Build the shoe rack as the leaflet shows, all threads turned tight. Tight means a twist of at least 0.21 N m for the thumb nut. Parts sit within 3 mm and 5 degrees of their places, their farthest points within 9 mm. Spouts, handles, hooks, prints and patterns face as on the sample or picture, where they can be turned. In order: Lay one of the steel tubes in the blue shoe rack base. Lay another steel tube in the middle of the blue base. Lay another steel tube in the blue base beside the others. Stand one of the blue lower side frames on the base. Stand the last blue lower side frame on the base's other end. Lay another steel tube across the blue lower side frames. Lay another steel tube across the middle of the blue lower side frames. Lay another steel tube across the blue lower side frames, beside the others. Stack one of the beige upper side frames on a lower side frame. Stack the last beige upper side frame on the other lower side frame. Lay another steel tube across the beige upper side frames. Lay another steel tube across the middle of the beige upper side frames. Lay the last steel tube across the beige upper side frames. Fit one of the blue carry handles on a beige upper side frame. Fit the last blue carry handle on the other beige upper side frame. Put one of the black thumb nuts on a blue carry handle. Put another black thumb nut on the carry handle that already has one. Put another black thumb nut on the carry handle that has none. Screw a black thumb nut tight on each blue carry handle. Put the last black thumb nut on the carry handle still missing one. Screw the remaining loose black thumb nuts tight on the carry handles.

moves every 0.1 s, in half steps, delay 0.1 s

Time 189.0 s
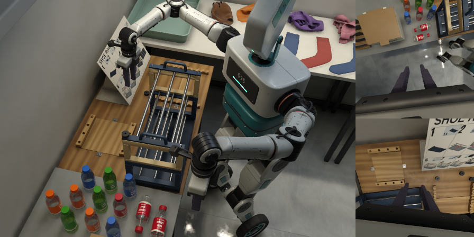C548 R464813580500600500547500588042e515740635 L531751387500600500529500596038e594713415

R532574568
R530576570
R530576570
R530576570500502500500
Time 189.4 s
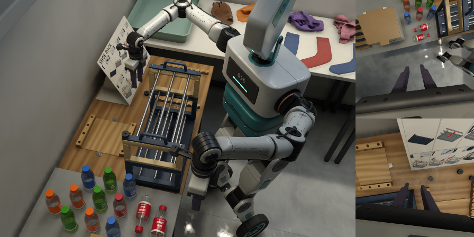C548 R471829595500600500548500588042e525746645 L531751387500600500529500596038e594713415

R530574570
R530572567
R528570561
R519562545
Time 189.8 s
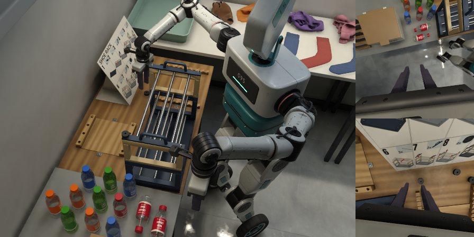C548 R477845610500600499549500587042e534749650 L531751387500600500529500596038e594713415

R510550526
R505538512
R501528501
R500516500
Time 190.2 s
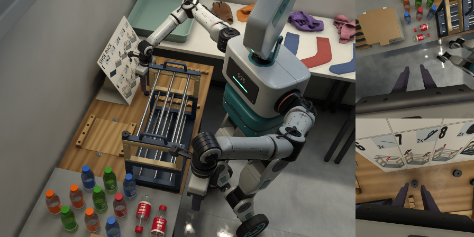C548 R479855613500600500549500587042e533750650 L531751387500600500529500596038e594713415

hold
hold
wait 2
R499510499
R499522499
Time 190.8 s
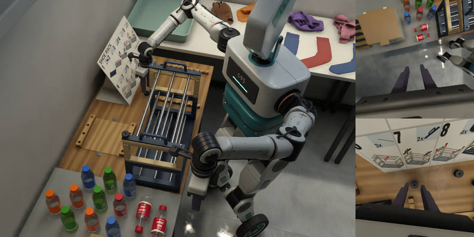C548 R479855613500600500549500587042e532750649 L531751387500600500529500596038e594713415

R501526499501498499500
R500524500
R500524500
R500522500
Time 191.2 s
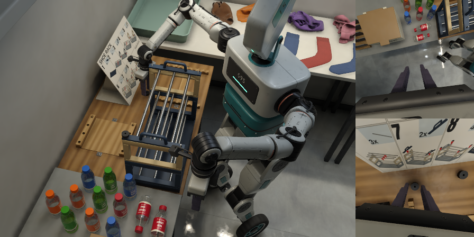C548 R479861613501600500548500588042e529750647 L531751387500600500529500596038e594713415

R500514500
hold
hold
R500498500500500500460
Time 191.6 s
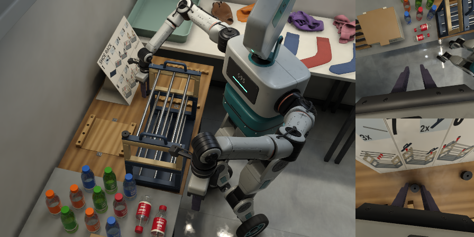C548 R479863613501600500548499588042e528751647 L531751387500600500529500596038e594713415

R499500501500500500460
R500500500500500500460
hold
R500500500500500500466
hold
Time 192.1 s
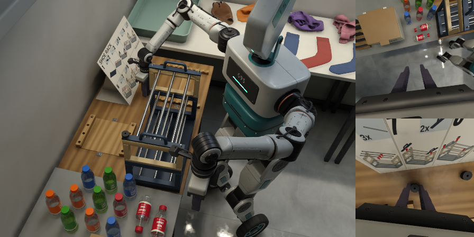C548 R479863613501600500548500588029e528751647 L531751387500600500529500596038e594713415

hold
hold
R500484500
R499466499
R499448493
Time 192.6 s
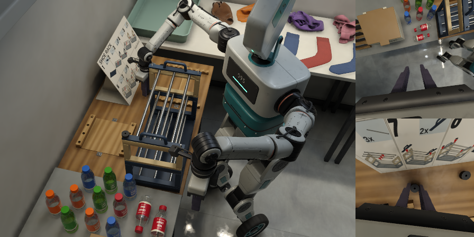C548 R479860613500600500548500588029e530750648 L531751387500600500529500596038e594713415

R498434483
R497420473
R496408466
R498400462
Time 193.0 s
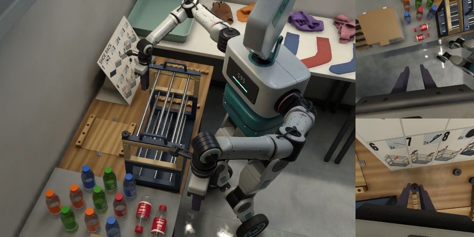C548 R478843608500600500548500588029e534749650 L531751387500600500529500596038e594713415

R498398462
R498398462
R497400460500498500500
R497400460
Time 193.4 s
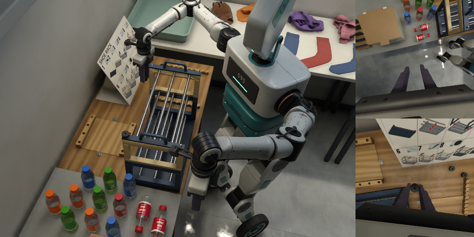C548 R477820599500600500547500588029e533748650 L531751387500600500529500596038e594713415

R495398461
R495398461
R497400460e466474474
R498400462e465464470
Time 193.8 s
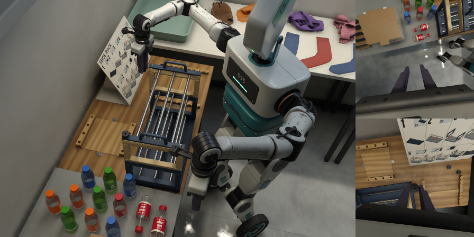C548 R476795590500600500547500588029e526744646 L531751387500600500529500596038e594713414

R497400460500498500500e462464467
R498402456e461466462
R503408449e460458455
R512422433
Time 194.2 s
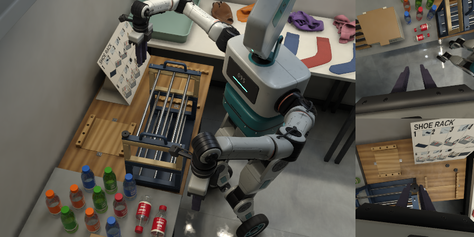C548 R476776581500600500546500589029e518735637 L531751387500600500529500596038e594713414

R523440418
R532466407
R535484401499498499500
R538496399
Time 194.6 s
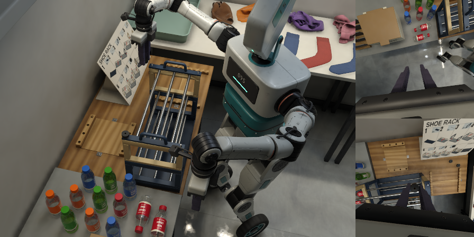C548 R483767561500600501546499589029e510727625 L531751387500600500529500596038e594713414

R540500397
R541502399e476468431
R541500399
R541500399
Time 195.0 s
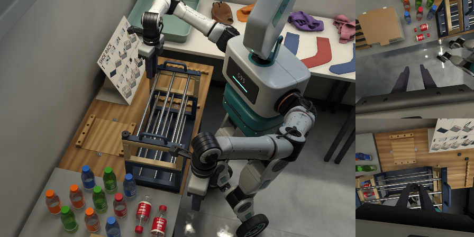C548 R492767539500600501546499589029e504721609 L531751387500600500529500596038e594713415

R541500399499498499500
R541500399
R541500399
R541500399
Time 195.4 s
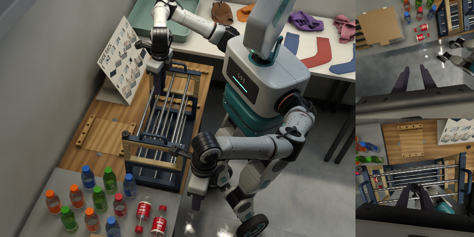C548 R501767517501600501545499589029e501716589 L531751387500600500529500596038e594713415

R541500399
R541502399499498501500
R540502400
R538500399
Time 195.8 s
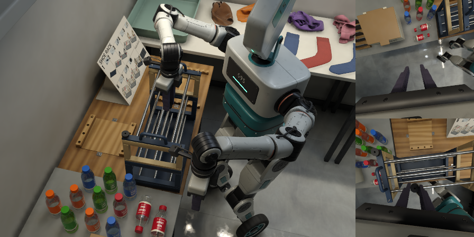C548 R510767494500600501544499590029e504713567 L531751387500600500529500596038e594713415

R540500397
R541500402
R538500407
R528500424
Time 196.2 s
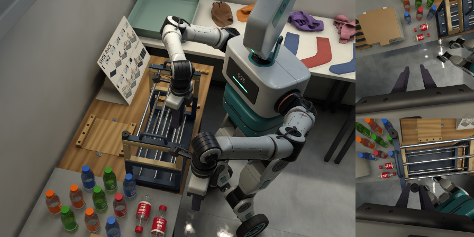C548 R519767473500600501544499590029e513713546 L531751387500600500529500596038e594713415

R522500443
R515500460
R510500472
R505500485500498500500
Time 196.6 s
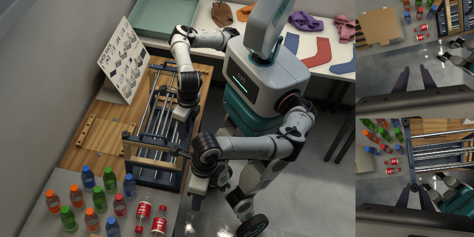C548 R523767463500600501544500590029e519714536 L531751387500600500529500596038e594713415

hold
hold
hold
hold
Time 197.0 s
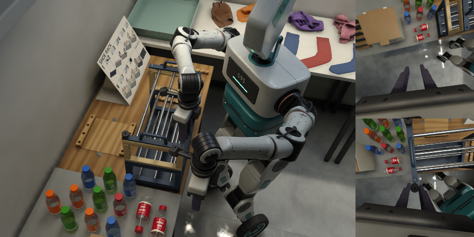C548 R523767462500600501543499590029e520714536 L531751387500600500529500596038e594713415

R496512501
R490526504
R487536506497500500500
R490540506
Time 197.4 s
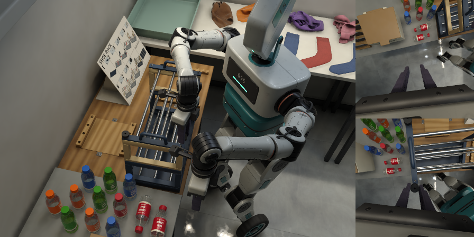C548 R521772463500600500544500590029e517716537 L531751387500600500529500596038e594713415

R493534504
R497528500
R499520499
R500514500
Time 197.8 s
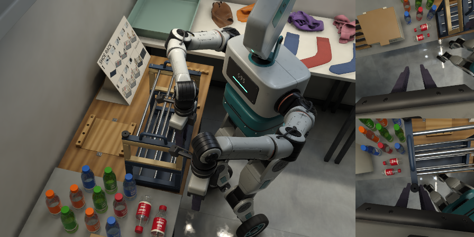C548 R520778463500600500543500590029e515719538 L531751387500600500529500596038e594713415

R500510500
R500510500
hold
R500502500
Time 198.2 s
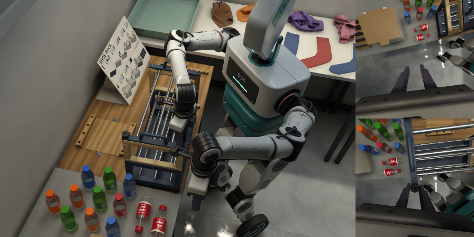C548 R520781463500600499543500590029e514720538 L531751387500600500529500596038e594713415

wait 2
R500502500
R500504500500502500510
R500504500500502500509
hold
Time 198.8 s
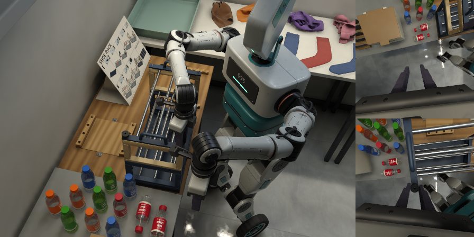C548 R520781463500600499544500590037e514720538 L531751387500600500529500596038e594713415

hold
R500498500
R500484500
R500466500
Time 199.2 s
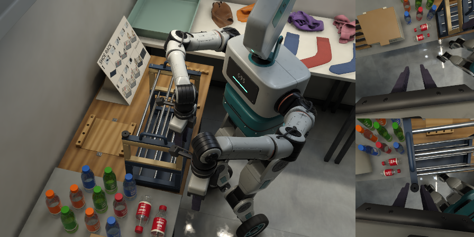C548 R520779463500600500544500590038e515720538 L531751387500600500529500596038e594713415

R501448501
R501436501
R500442500
R500460500
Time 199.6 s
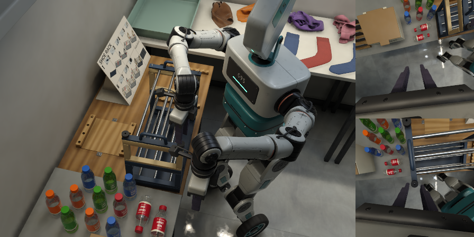C548 R520767464500600499544501590038e518714538 L531751387500600500529500596038e594713415

R500480500
hold
hold
hold
B500500496
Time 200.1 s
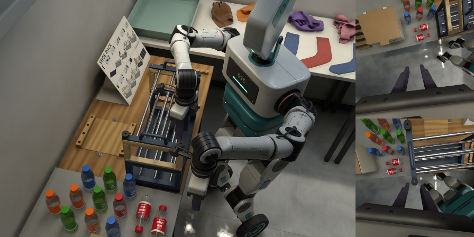C548 R520765464500600499544500590038e519713537 L530751387500600500529500596038e594713415

B500500486
B500500472
R497500503 L497500503 B500500458
B500500447
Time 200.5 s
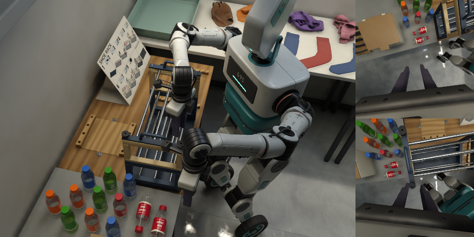C548 R515765471500600500551500586038e519713545 L519751394500600500536500593038e584713416

L497500503 B500500438
B500500431
R499500501 L499500501 B500500428
B500500428
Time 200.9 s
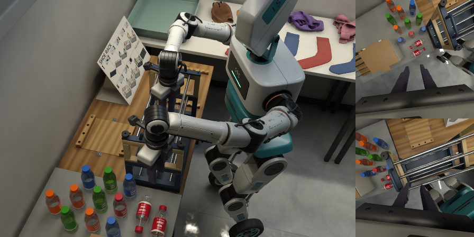C548 R504765492500600499567501574038e523713563 L492751416500600500554500584038e560713424

B500500432
B500500439
B500500448
B500500459
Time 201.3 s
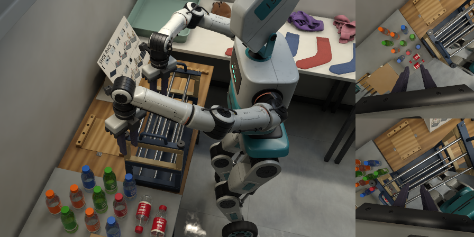C548 R497765513500600499580501560038e530713579 L472751441501600500569500572038e540713436

R501500499 L501500499 B500500473
L502500496501500501500 B500500488
R502498496 L503500495
hold
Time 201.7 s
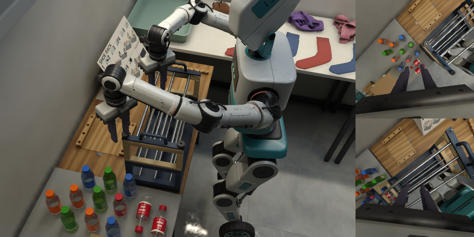C548 R497765518500600499583501556038e532713583 L468751447500600500573500569038e536713439

hold
hold
hold
hold
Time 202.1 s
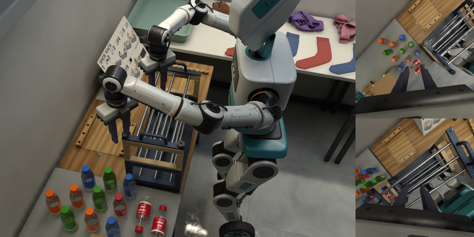C548 R497765518500600499583500556038e532713583 L468751447500600500573500569038e536713438

R495498515500498500504
R488498535500496500500
R478496560500492500500
R471494579500490500500
